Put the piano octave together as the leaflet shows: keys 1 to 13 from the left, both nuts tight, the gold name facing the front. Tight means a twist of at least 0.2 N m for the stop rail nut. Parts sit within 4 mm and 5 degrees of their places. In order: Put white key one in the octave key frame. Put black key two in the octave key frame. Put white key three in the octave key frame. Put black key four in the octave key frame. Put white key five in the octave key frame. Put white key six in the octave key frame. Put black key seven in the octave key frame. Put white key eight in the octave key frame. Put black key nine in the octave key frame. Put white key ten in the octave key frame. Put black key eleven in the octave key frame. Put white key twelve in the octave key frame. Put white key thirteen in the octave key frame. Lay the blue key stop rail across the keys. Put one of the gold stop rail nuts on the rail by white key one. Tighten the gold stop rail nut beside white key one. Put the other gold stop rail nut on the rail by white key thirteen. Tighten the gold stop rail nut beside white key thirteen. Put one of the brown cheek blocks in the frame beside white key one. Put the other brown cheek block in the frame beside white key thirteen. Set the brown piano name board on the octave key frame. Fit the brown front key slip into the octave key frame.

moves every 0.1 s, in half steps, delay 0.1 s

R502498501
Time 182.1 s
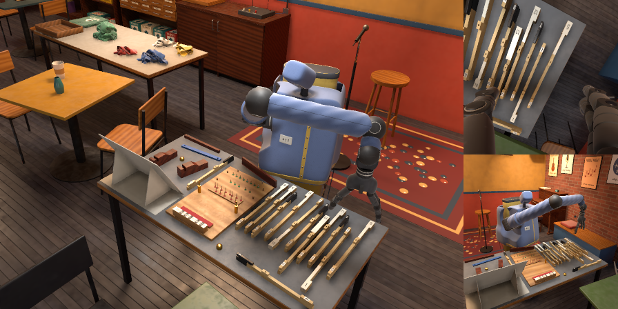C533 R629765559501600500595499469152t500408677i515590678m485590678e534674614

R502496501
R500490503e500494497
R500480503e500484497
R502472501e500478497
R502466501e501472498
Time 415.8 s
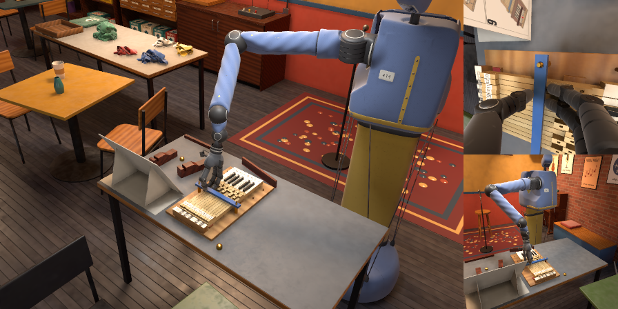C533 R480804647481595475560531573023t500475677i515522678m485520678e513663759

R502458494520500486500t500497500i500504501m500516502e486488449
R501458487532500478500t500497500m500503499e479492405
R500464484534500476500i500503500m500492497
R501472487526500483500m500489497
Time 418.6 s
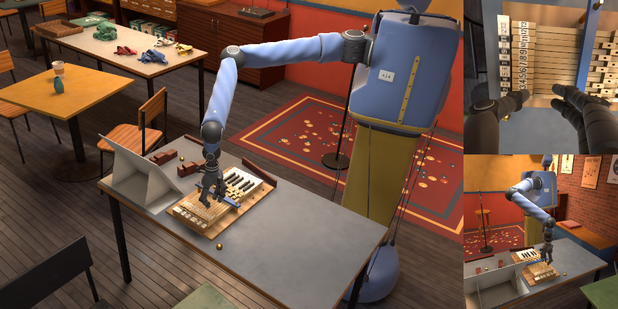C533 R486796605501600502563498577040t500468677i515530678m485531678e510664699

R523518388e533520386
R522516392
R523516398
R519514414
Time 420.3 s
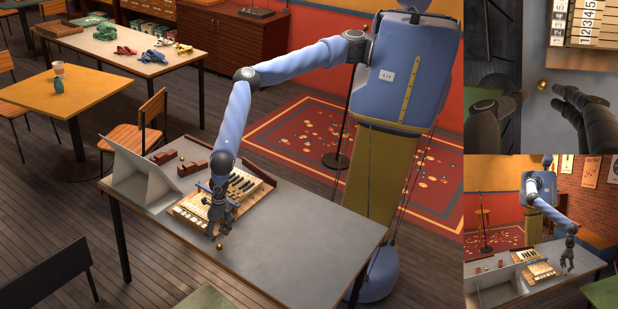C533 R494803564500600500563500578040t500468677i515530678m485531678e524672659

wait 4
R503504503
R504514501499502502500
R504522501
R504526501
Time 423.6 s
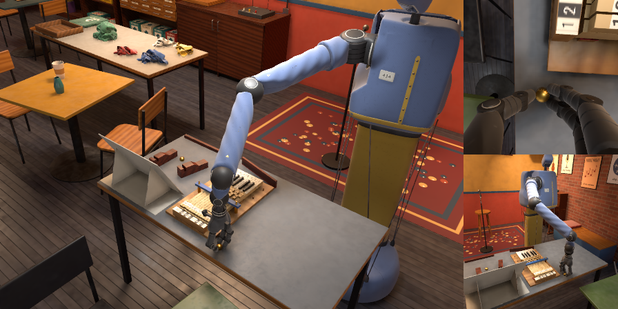C533 R494819564499600500564501577019t500479677i515521678m485521678e527681656

Rt500505498i500496499m500497499
Rt500511496i500492497m500492497
Rt500514494i500489495m500489496
Ri500489496
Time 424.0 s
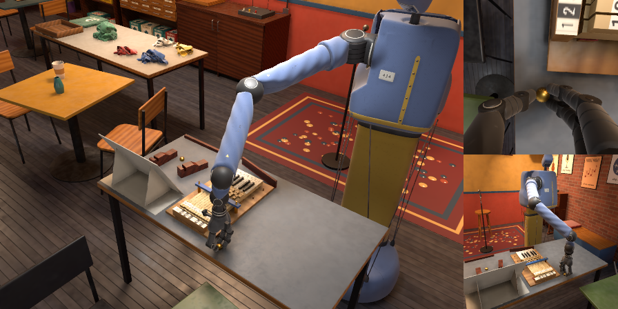C533 R494819564499600500564500577016t500481676i515520678m485519678e527681656

Rt500513495i500488496m500490497
hold
hold
R502482501
R503466503
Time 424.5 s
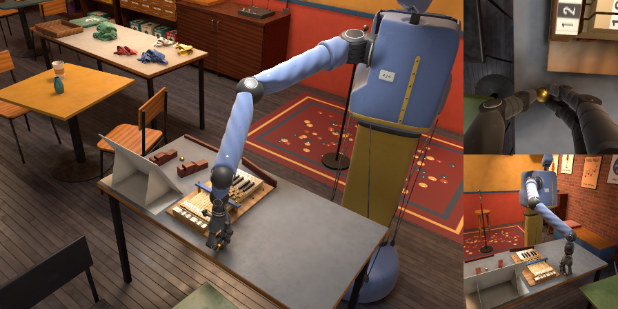C533 R494819564499600500564500577015t500482676i515519678m485518677e527682656

R506446508500494500500
R508432518501484498500
R514438536501464498500e477456536
R522456554500446500500e471456549
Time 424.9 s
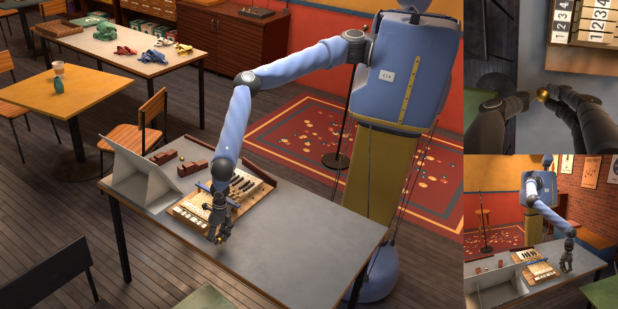C533 R494809566499600500559500580015t500482676i515519678m485518677e523675661

R528468569500432500500e470456559
R531470574501424498500
R531474574501422498500
R529474576501420498500
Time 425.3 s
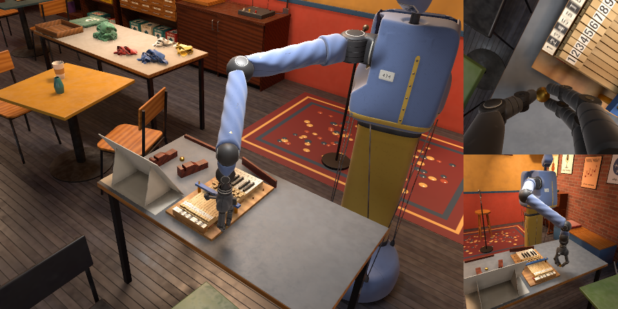C533 R500802580499600499514501599014t500482676i515519678m485518677e516664675

R529474576503422497500
R529474576501422498500
R529474576501422498500
R529474576501424498500e489470559
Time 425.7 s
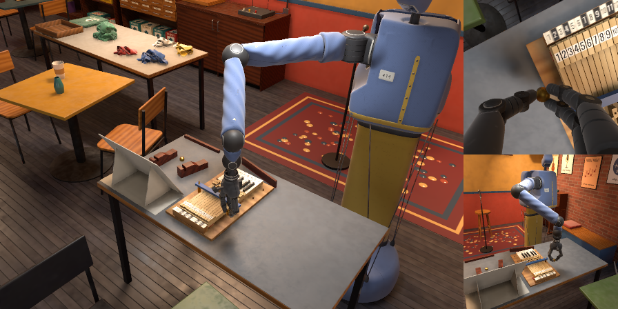C533 R506797596499600499454500589014t500482676i515519678m485518677e511656691

R529474570501426498500
R527476566501430498500
R522488551501448498500e496502541
R514500536501464498500e497518531
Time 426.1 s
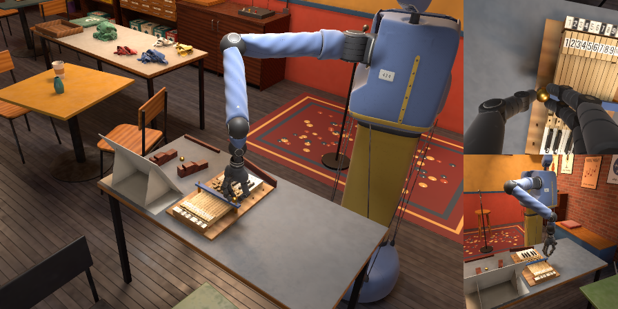C533 R512792612499600499413500550014t500482676i515519678m485518678e509649706

R509514521501480498500e498522514
R505520507501492498500e497518497
R504514501e499514492
hold
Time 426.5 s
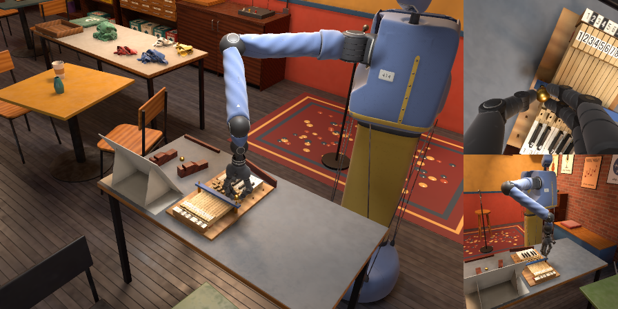C533 R514794617500600500406500534014t500482676i515519678m485518678e508652710

hold
hold
hold
R502496501
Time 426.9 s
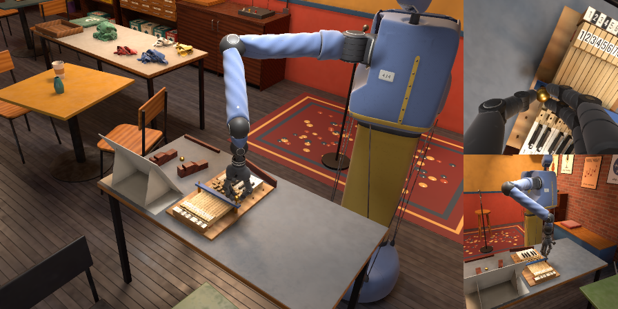C533 R514795617500600500406500534014t500482676i515519678m485518678e508653710

hold
hold
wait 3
R503502500499500502500
R503506500500500503500
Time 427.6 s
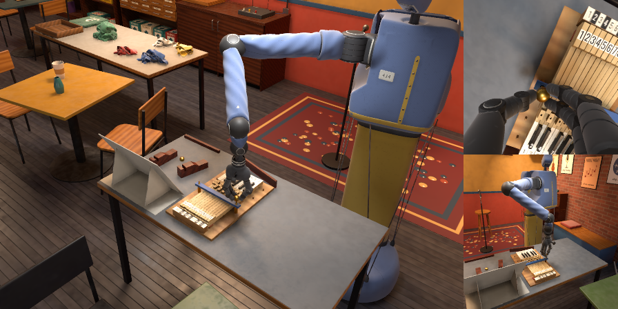C533 R514795617500600500406500534014t500482676i515519678m485518678e508653710

R503510500
R503512500
R503514500
R503512500
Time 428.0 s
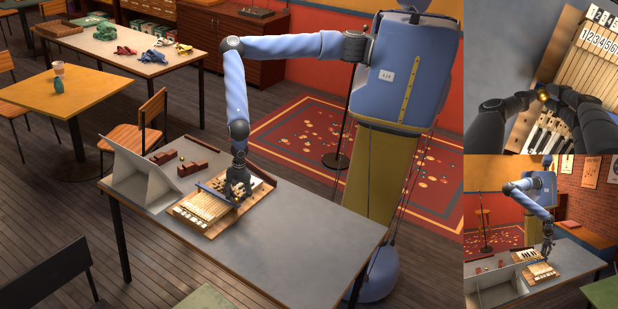C533 R514799617499600500406499534014t500482676i515519678m485518678e508654708

R503510500
R503506500
hold
hold
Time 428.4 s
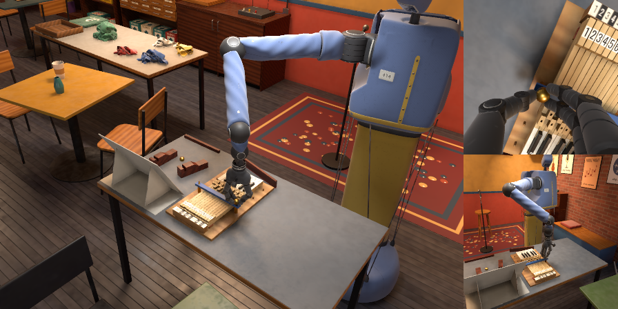C533 R514801617499600500406499534014t500482676i515519678m485518677e509655707

R503502500498532499500
R503498500498566499500t500511496i500489496m500492497
R500498500500584500500t500510497m500493498e500514503
R501498498500594500500t500509497i500490497
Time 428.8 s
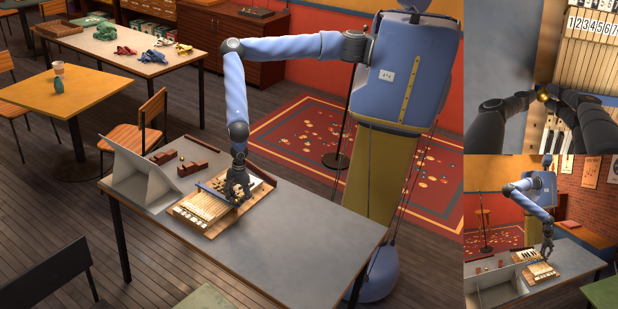C533 R514801617500600500422500562014t500481676i515519678m485518677e509657709

R501498498500598500500i500491497m500494498
R500500500499598502500
R502500501499598502500e500516503
R502498501500598500500t500509497i500491497
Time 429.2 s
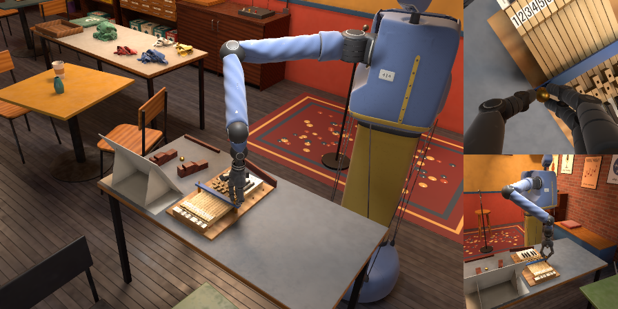C533 R513801617499600500484500599015t500481676i515519678m485518677e509660710

R502500501500596500500m500495498
R500500503500594500500
R500498503500594500500e501514508
R502500504500594500500
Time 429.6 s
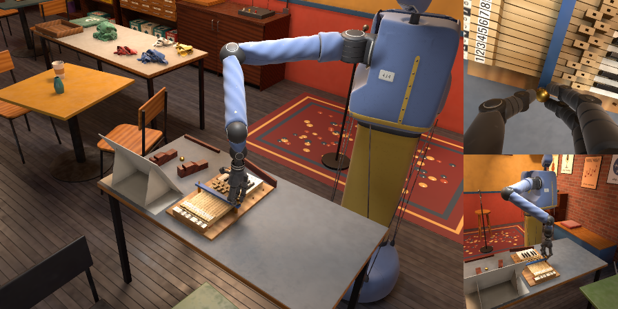C533 R513801617499600500553500584015t500481676i515519678m485518677e509663712

R502500504500594500500
R502498504500594500500e501514508
R503500505500594500500
R505500504500594500500
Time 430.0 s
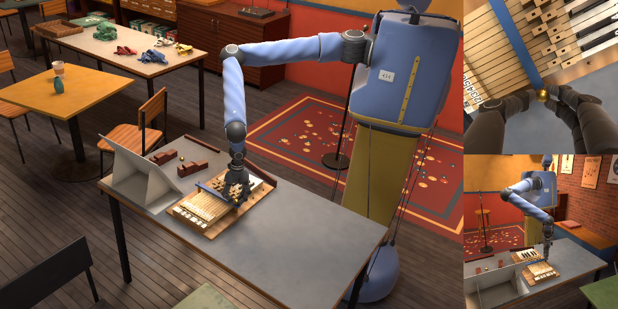C533 R512801617500600500596500528015t500481676i515519678m485518677e509666714

R505498504500592500500e502512501
R505498504500594500500
R505500504500594500500
R506498505500594500500
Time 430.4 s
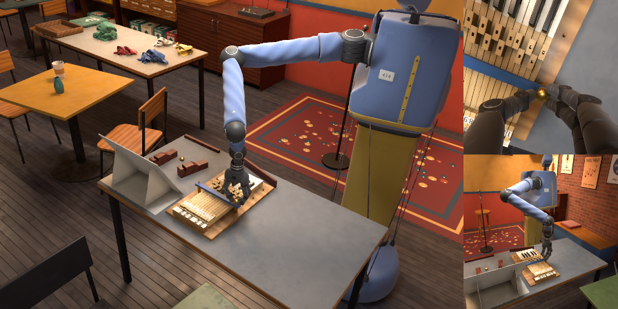C533 R512801618499600500594501466015t500481677i515519678m485518677e509668715

R507498504500594500500e500510506
R506500502500594500500e502512501
R506498502500594500500
R507500501500594500500e502512504
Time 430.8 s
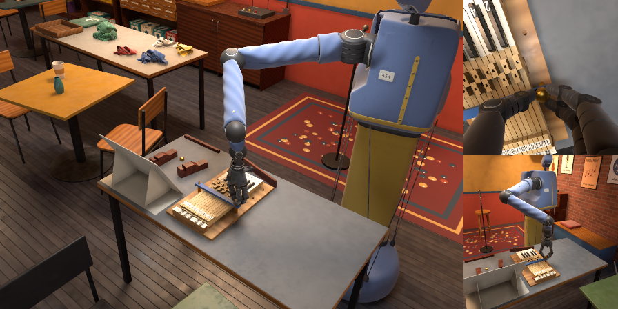C533 R512801618499600500548500413015t500481677i515519677m485518677e509671716

R507500501498594499500
R507498501498594499500
R507498501500592500500e502512501
R507500498500592500500
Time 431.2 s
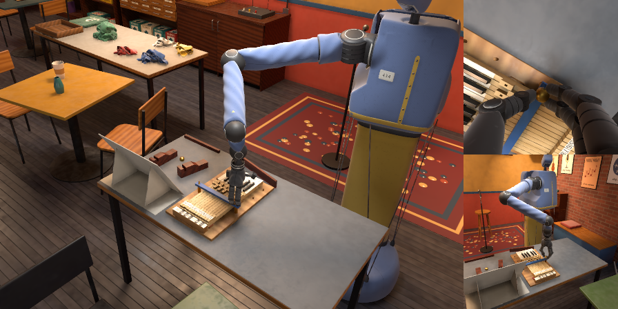C533 R513801618500600500470500405015t500481677i515519677m485518677e509673718

R507498498500594500500
R507498498500588500500
R507500498499580502500e501508498
R504498498499558502500
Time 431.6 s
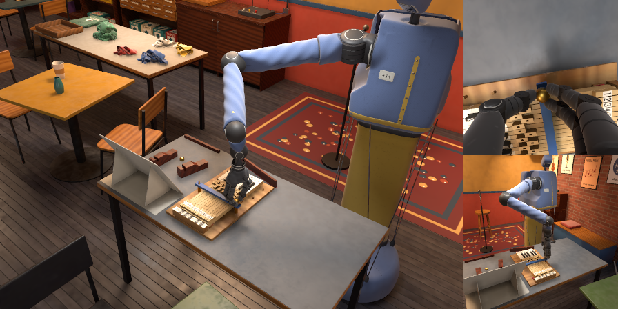C533 R514801618500600500416500445015t500481677i515519677m485518677e510676718

R504498498500524500500
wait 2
Rt500507497i500494498m500497499
Rt500502500i500498500m500499500
Rt500499500i500501500m500501500
Rt500498500i500502500m500502500
Rt500497500i500503500m500503500
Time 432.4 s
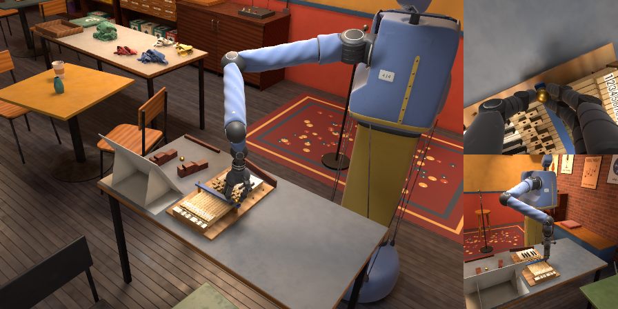C533 R514801618499600500408500462016t500480677i515519678m485519677e510676718

Rt500497500i500503500m500503500
hold
Ri500501500m500502500
R503496503500492500500m500501500
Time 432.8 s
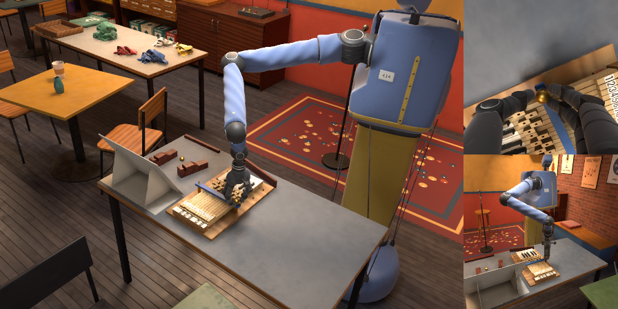C533 R514801618500600500408500461024t500476677i515523678m485523678e510676718

R502496504500464500500t500498500
R500496503500436500500
R500496503500418500500
R500496503500410500500i500501500e498488496
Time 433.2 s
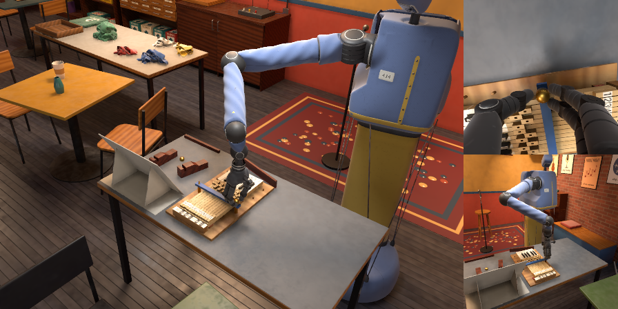C533 R514801618500600500427500432026t500475677i515523678m485524678e510676718

R500496503500410500500
R500496500500408500500
R502498501500408500500
R502496501500408500500e499492492
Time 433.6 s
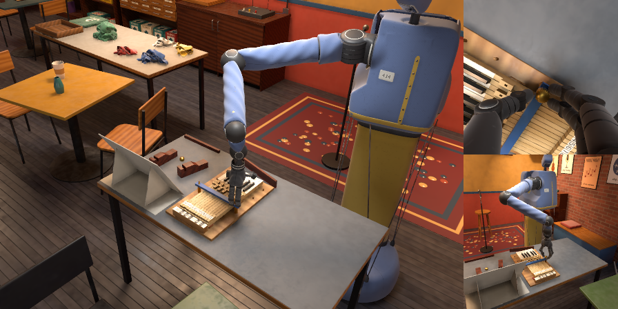C533 R513801618500600500488500401027t500474677i515524678m485524678e509673718

R500496500500408500500
R500496500499408502500
R502498501499408502500e498488493
R500496500502408501500
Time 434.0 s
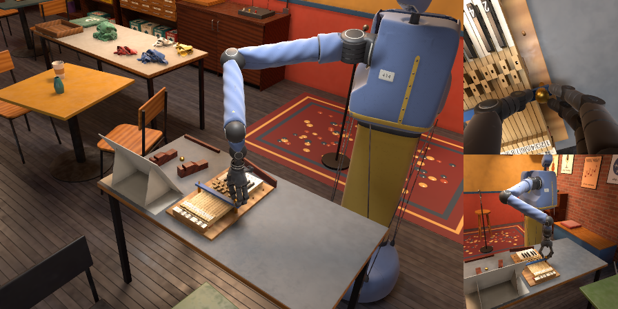C533 R513801618500600500556500417027t500474677i515524678m485524678e509671717

R500494497502406501500
R501496498500404500500
R503498500500406500500e500490494
R503496500500406500500
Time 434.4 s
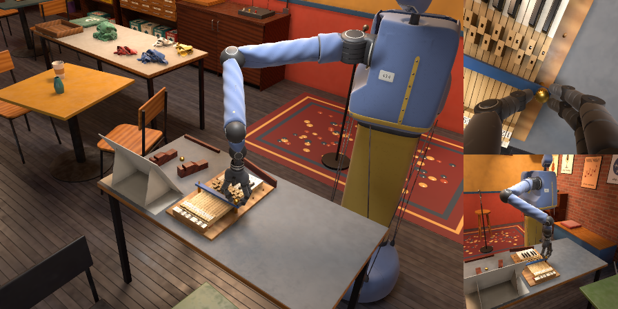C533 R512801618500600500597500475027t500474677i515524678m485524678e509669716

R503496497500404500500
R503496497500402500500e499486489
R504496498500404500500
R504496498499404502500
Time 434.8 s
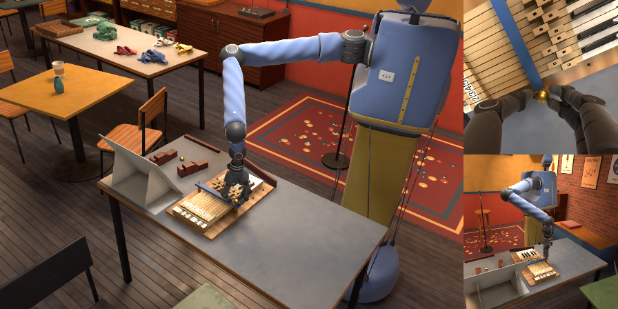C533 R512801617500600500588500547027t500474677i515524678m485524678e509666714

R506498500499406502500
R506496500500404500500e501488487
R506496500502404501500
R504496501502406501500
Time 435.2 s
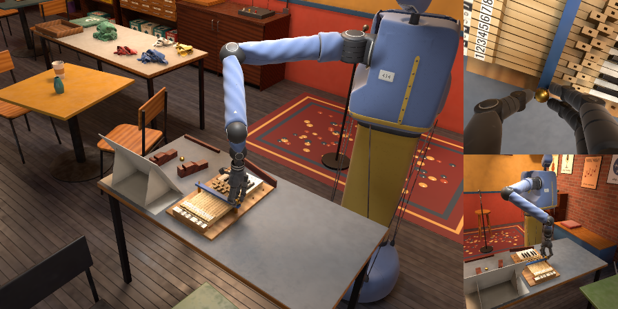C533 R513801617500600500533500594027t500474677i515524678m485524678e509663712

R504496501500406500500e500488494
R506496502500404500500
R506496502500404500500
R505496504500404500500e501484490
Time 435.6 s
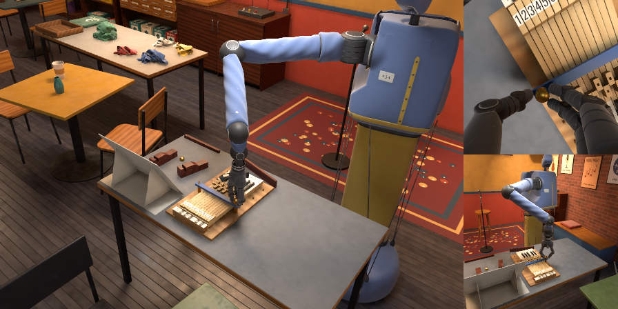C533 R513801617499600500461500592027t500474677i515524678m485524678e508660710

R503496503500406500500
R506496502500406500500
R505498504500412500500
R503496503500428500500t500506499i500495500m500496500
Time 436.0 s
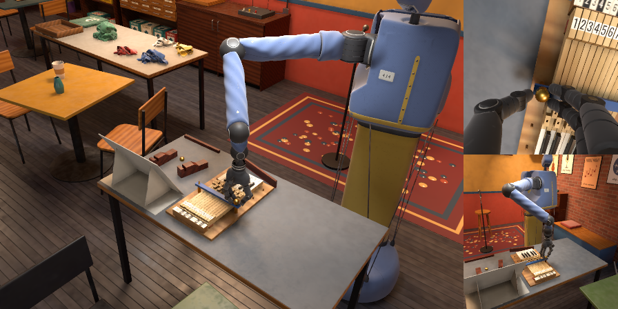C533 R514801617499600500410500543027t500474677i515524678m485524678e508656709

R503496503500460500500e499494489
R503496500500488500500t500505500i500495500m500496500
R503496500t500504500i500501500m500496500
Rt500501500i500499500m500501500
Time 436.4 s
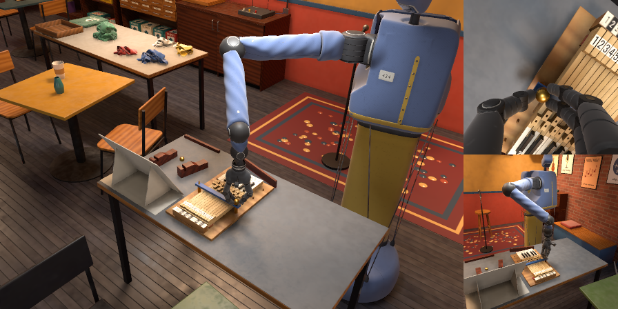C533 R514801617500600500402500518018t500480677i515521678m485520678e509654708

Rt500503498i500496498m500498499
Rt500507497i500492497m500495498
Rt500509496i500491497m500493498
R503496500500508500500
R503496500500536500500t500508497m500495499
R503496500500566500500
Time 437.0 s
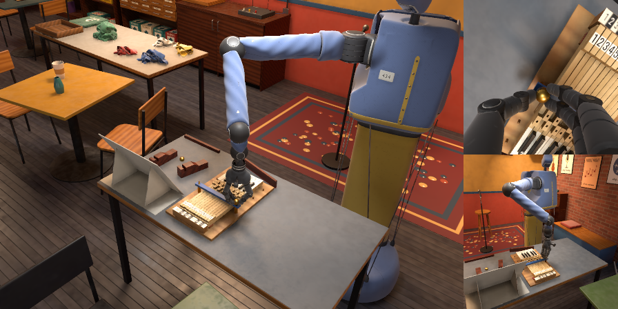C533 R514801617500600500403500524016t500481676i515520678m485518677e509655708

R501496498500584500500
R501496498500592500500e500516503
R500496500500594500500
R500496500499594502500
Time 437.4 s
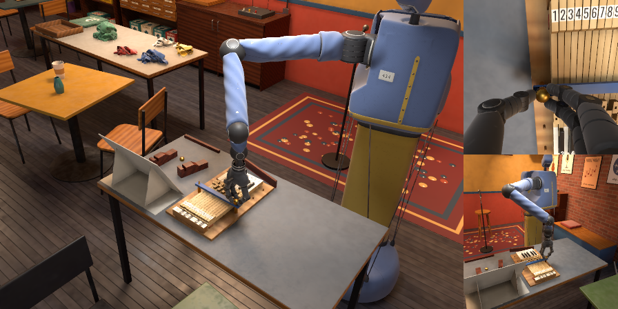C533 R514801617500600500438500578016t500481676i515519678m485518677e508658709

R500496500499594502500e500516503
R499496502500594500500
R499496502500596500500
R500496503500596500500
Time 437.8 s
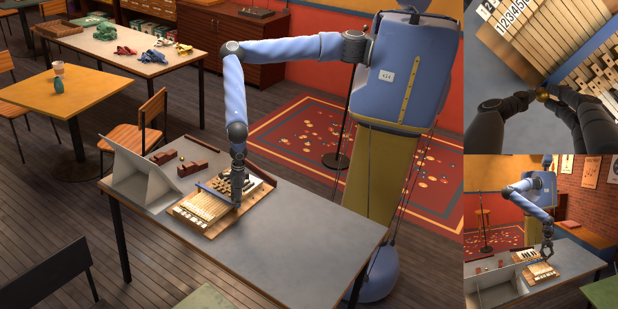C533 R513801617500600500505500600016t500480676i515519678m485517677e508661711

R500496503500594500500e500512503
R500496503500592500500
R502496504502592501500
R502496504502596501500
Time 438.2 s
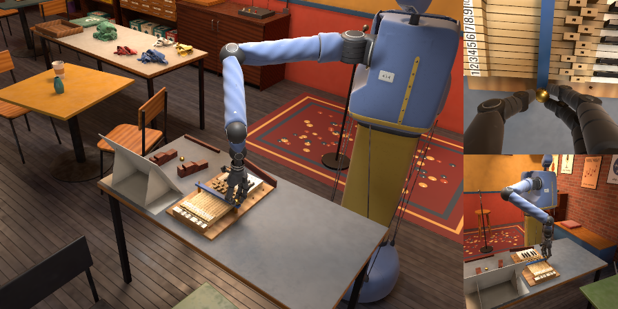C533 R512801617500600500570500571016t500480676i515519678m485517677e508664713

R502496504500596500500t500509497i500494499e502512501
R502496504500594500500
R503496505500592500500
R503498505500592500500
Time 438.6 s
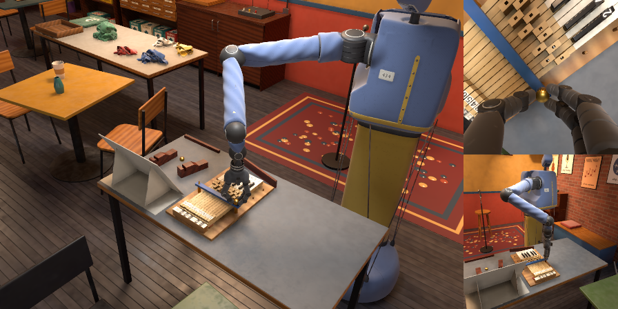C533 R512801617500600500600500506016t500480676i515519678m485518678e509666714

R503496505500594500500e500510506
R506496505500592500500
R506498505500592500500
R506498505500594500500
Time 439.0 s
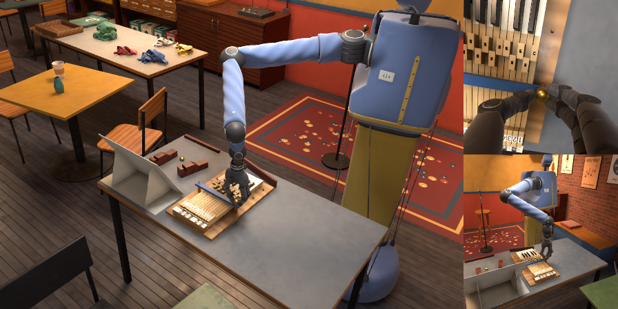C533 R512801618500600500580500439016t500480676i515519678m485518678e509669716

R507496504500594500500e502512501
R506496502500592500500e501508498
R507498501500592500500
R507498501500594500500
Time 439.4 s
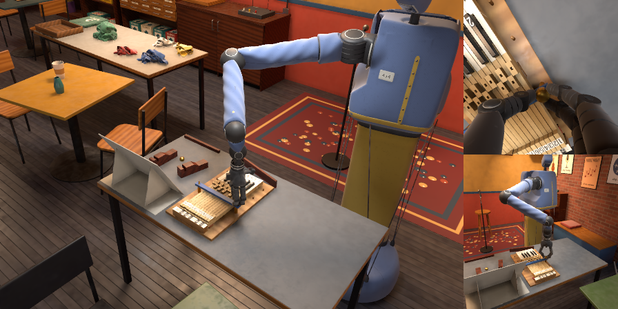C533 R512801618500600500519500402016t500481676i515519678m485518678e509671717

R507496501500594500500
R507496501500592500500e501510498
R506498500500592500500
R507496498500594500500
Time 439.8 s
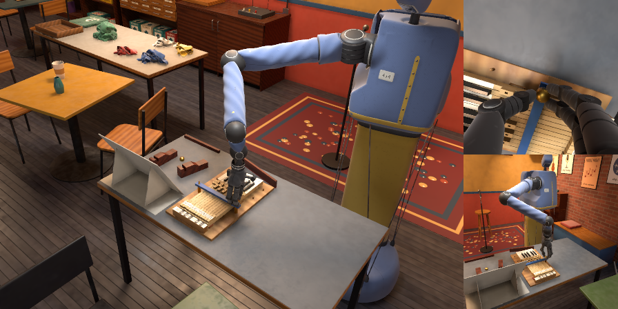C533 R513801618500600500450500414015t500481676i515520678m485518678e509674718

R507496498500590500500
R504498498500584500500e501508498
R504496498500564500500
R504496498500532500500
